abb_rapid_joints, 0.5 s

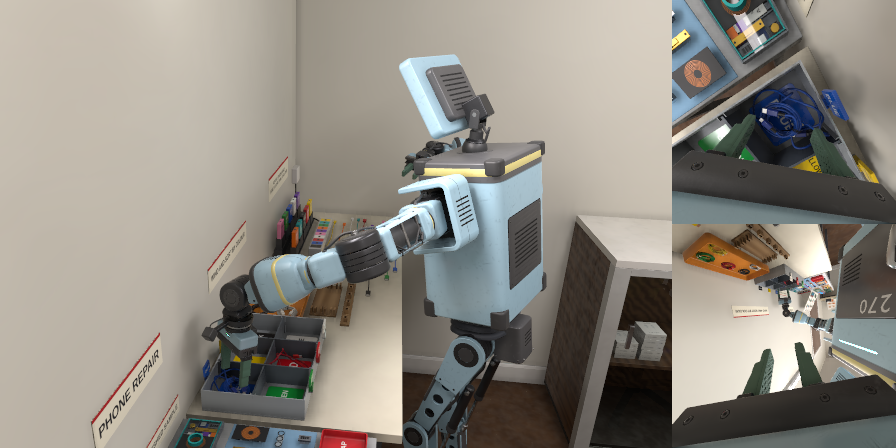R joints 83 78 -73 117 -17 59 -85, 346 -202 354, -10 98 -20, -99 -12 -9, 31. L joints 79 99 -96 84 -89 61 -118, 250 720 69, 3 10 -99, 97 -23 0, 77. Torso joints 508. Base. Camera -604 1449 872, 57 -74 -35, -78 -62 3
T_ROB_R: MoveAbsJ [83.3,78.4,-72.5,117.4,-17.2,58.6,-85.2], vmax, fine, tool0;
T_ROB_R: g_MoveTo 30.7;
T_ROB_L: MoveAbsJ [78.6,99.5,-95.5,83.6,-89.0,61.0,-118.0], vmax, fine, tool0;
T_ROB_L: g_MoveTo 77.3;
Set_torso [507.9];
Set_base [0.0,0.0,0.0];

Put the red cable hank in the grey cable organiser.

T_ROB_L: MoveAbsJ [79.2,96.6,-86.8,94.7,-93.9,70.4,-110.3], vmax, fine, tool0;
Set_base [0.1,-0.1,0.0];
